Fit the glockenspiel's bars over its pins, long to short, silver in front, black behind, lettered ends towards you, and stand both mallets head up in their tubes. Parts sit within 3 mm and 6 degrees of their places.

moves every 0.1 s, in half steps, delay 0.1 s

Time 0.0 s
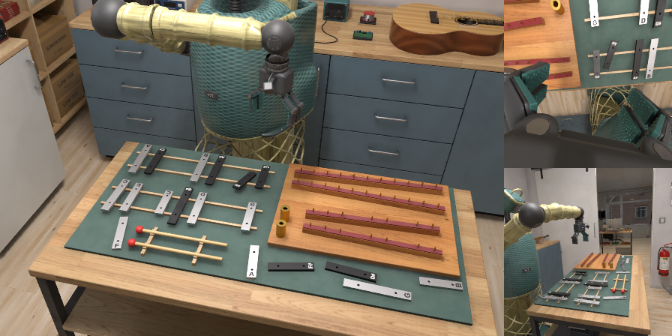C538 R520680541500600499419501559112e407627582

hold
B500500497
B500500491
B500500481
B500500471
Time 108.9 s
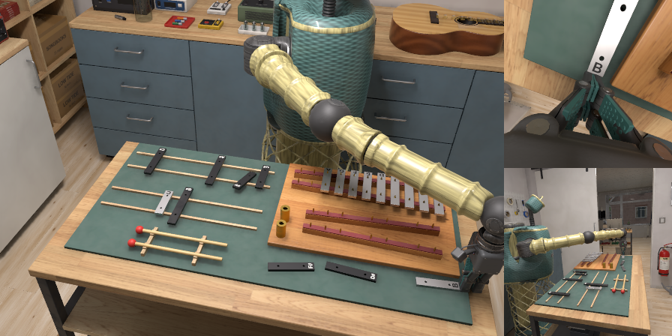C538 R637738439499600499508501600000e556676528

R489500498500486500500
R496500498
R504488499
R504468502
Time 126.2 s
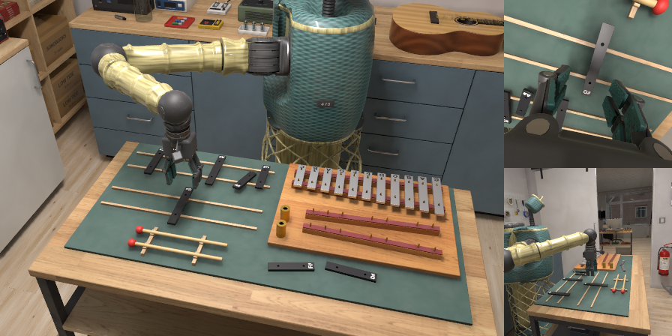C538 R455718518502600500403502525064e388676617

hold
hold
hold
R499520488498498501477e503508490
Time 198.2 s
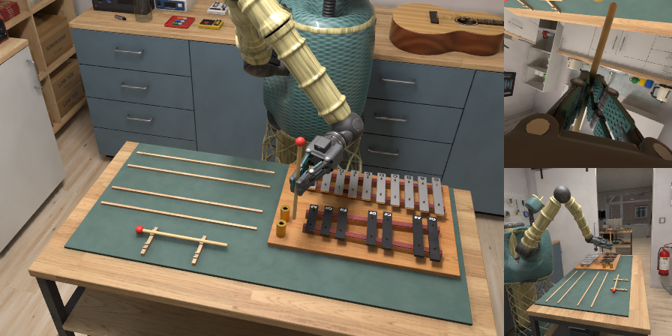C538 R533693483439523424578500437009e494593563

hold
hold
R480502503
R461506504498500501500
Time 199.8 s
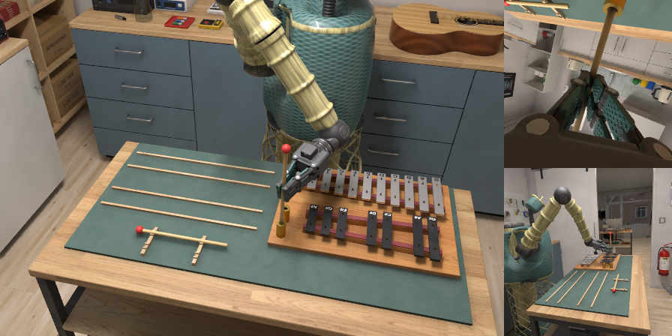C538 R525699484439522424578500438009e489596561

R503500500
hold
hold
hold
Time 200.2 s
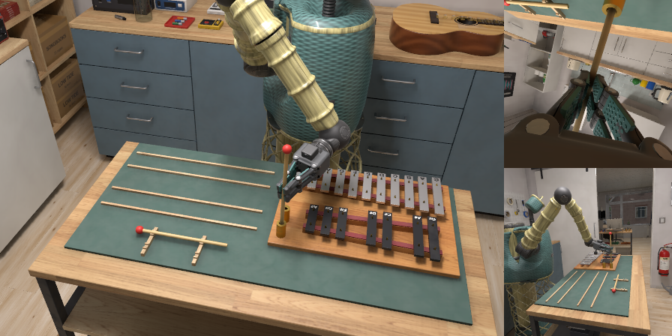C538 R525699483439522424578501438009e490596561

R501512502
R503526500
R503534500
R501534502
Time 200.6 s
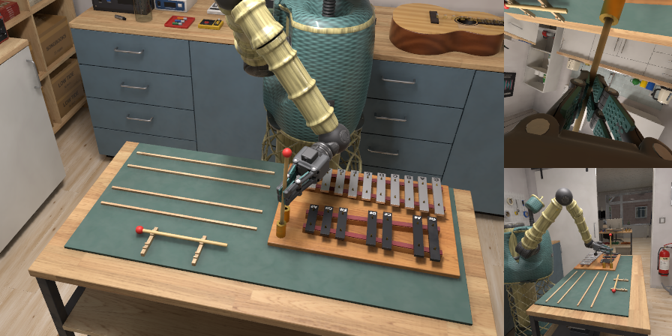C538 R525703483439521424578501438009e491597559

R501530502
R501522502
R503512500
hold
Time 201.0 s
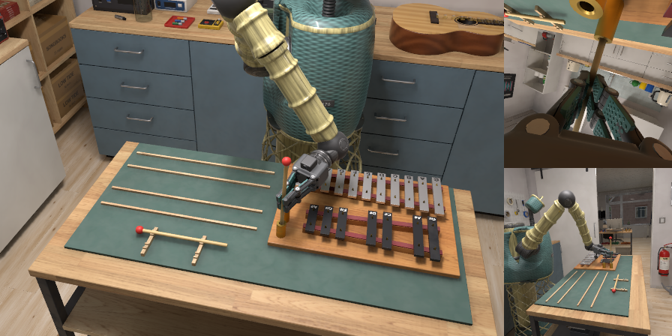C538 R525708484439521424578501438009e492601555

hold
R503502500500500500510
R503502500500500500504
R500502500500500497520
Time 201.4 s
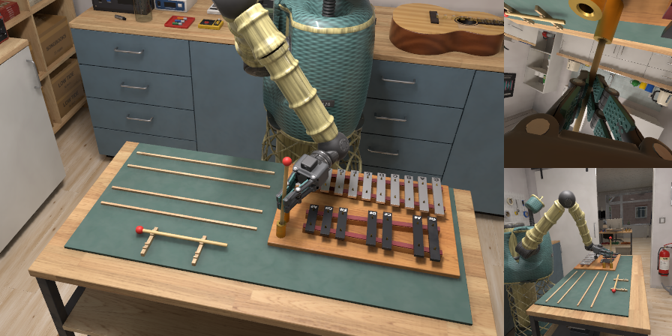C538 R526709484439521424578501438015e493602555

hold
hold
hold
hold
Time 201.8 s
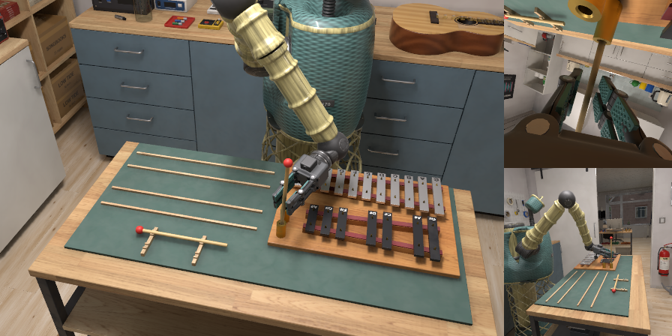C538 R525709484439522424578500438030e492602555

hold
hold
hold
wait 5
R501498502500500500470
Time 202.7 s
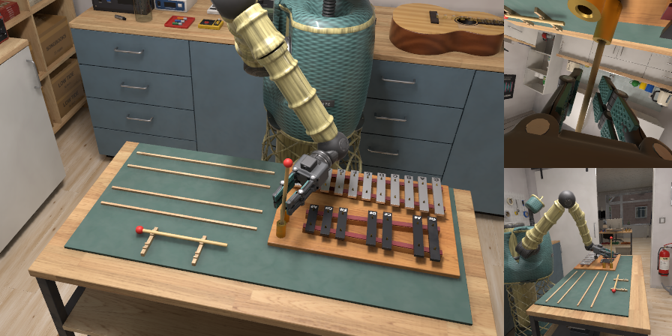C538 R525709484439522424578500437030e492602555

hold
R500498500
hold
hold
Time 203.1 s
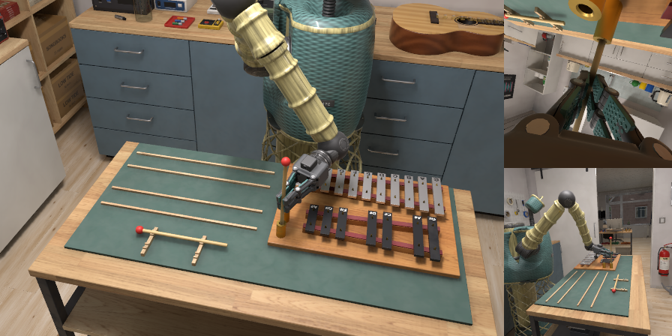C538 R525709484439522424578500437009e492602555

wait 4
R500498500
hold
hold
R500500500
hold
hold
R500498500
R500496500
R501496502
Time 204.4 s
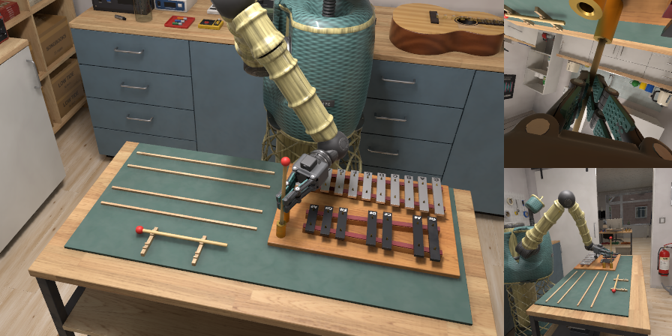C538 R525708484439522424578500437009e492601555

R501500502
hold
R500504500
hold
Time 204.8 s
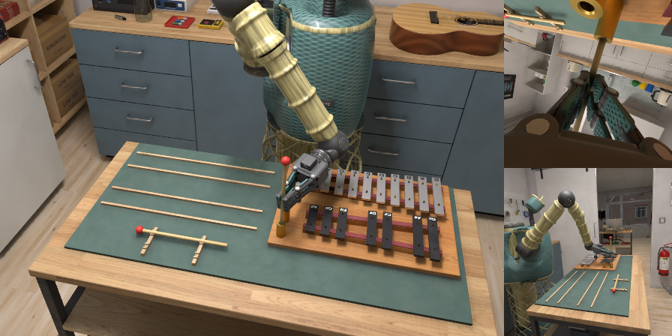C538 R525708484439522424578500438009e492601555

hold
hold
R500500500500500500510
R500500500500500500504
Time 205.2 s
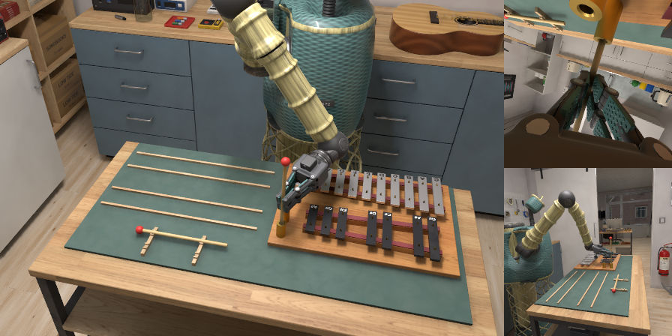C538 R525709484439522424578500437009e492602555

R500500500500500500517
hold
hold
hold
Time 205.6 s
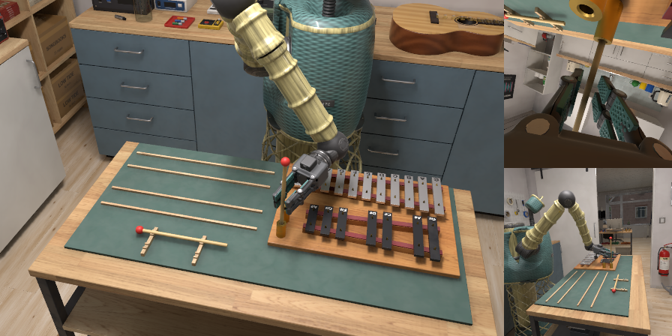C538 R525709484439522424578500438031e492602555

hold
hold
hold
hold
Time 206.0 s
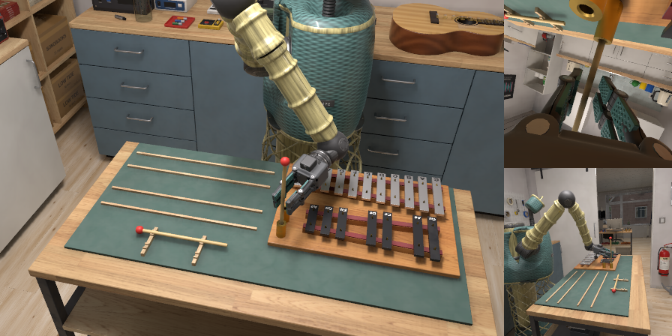C538 R525709484439522424578500438030e492602555

hold
R517500520
R525500544500500500504
R499498568e504482515
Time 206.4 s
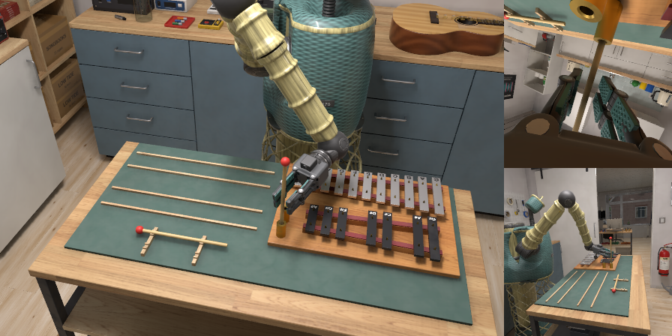C538 R526709485439522424578500438030e493601555

R455498584502502499508
R420500583510510493500
R404500569518522484504
R399502546528534474500
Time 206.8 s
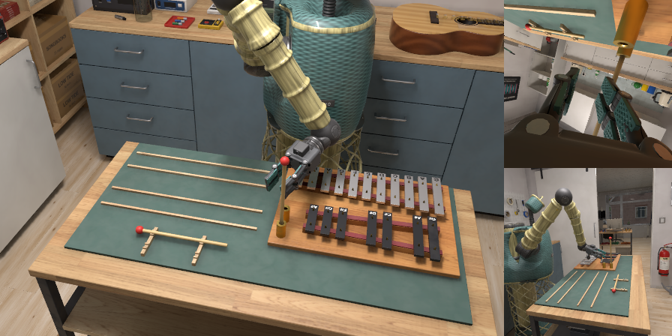C538 R519709501438525426577500436039e486597561

R401502524532540466503
R402502503530544460500
R406500485529544458504
R408500471526544455500
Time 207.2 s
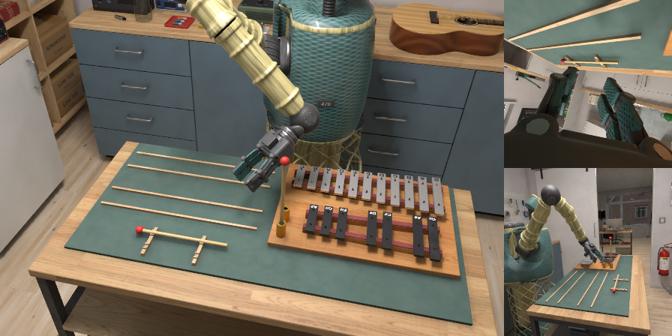C538 R498709508431554453556500417046e457599574

R411500464522544453503
R414500462515542454500
R416498461512542453504
R417498462508542451500
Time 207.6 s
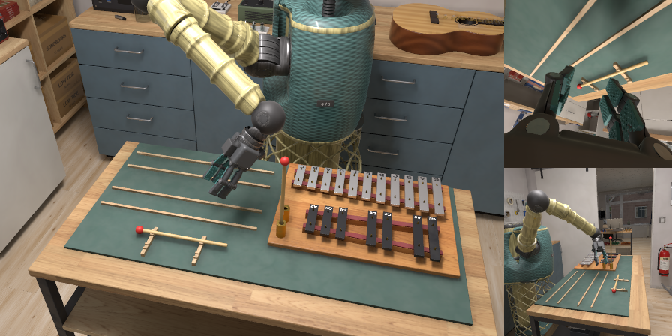C538 R478709500445582485527500404054e433610584

R416498461504542452504
R416498461501542452500
R417498460497540452500
R420496460493534460500
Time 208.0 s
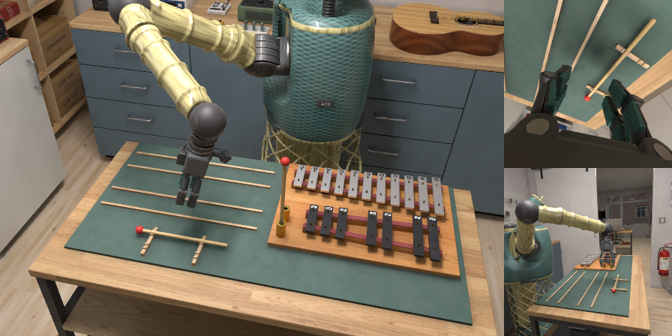C538 R460709492477597502495501400062e416624592

R425498464494524472500
R443496470496514485500
R461496482496506495503e490520503
R481498492
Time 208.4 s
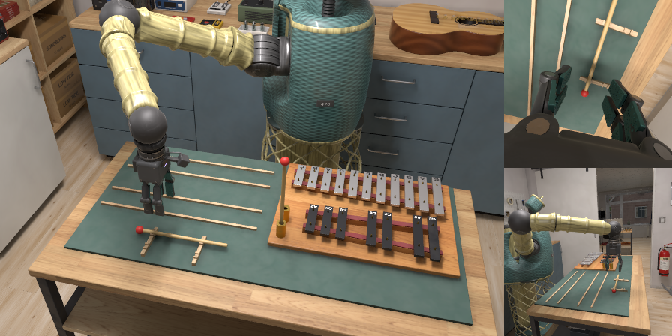C538 R443709484501600502476502403062e408634597

hold
hold
R504498499
hold
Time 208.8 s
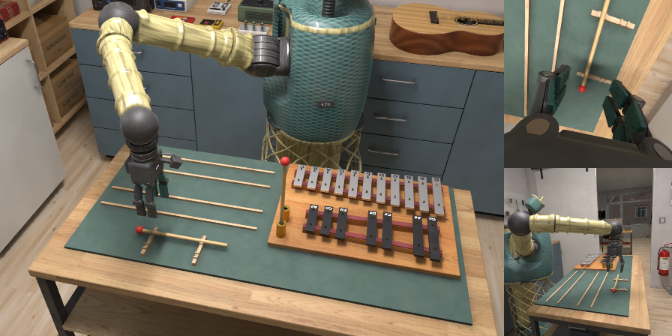C538 R440709483501600500475501403065e407636597

hold
hold
R520518497499498496490
R541540492499498488472
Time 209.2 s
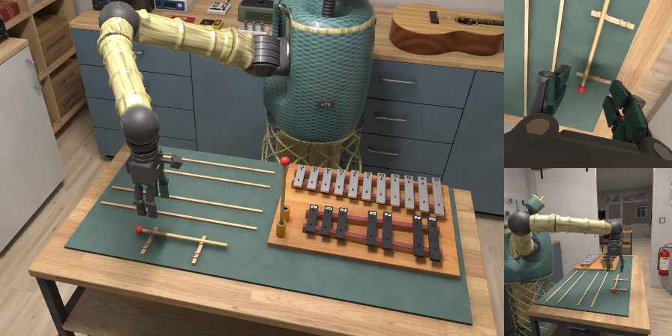C538 R441709483501600500475500403065e407635597

R563566488494500479500
R572582486492500473479
R560584490495498476500
R540578493496500485500
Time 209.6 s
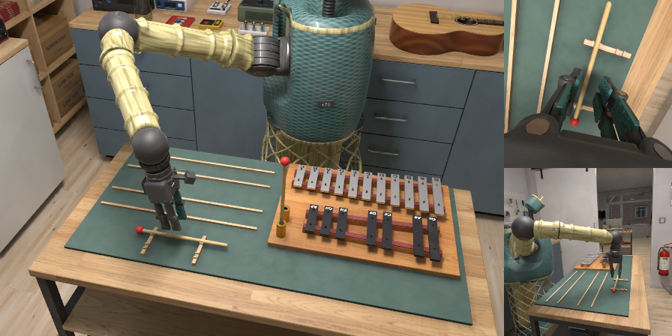C538 R454724480516599497476501403030e406641593

R523560498
R514540499498500497500
R509518498
R504506499500500500470
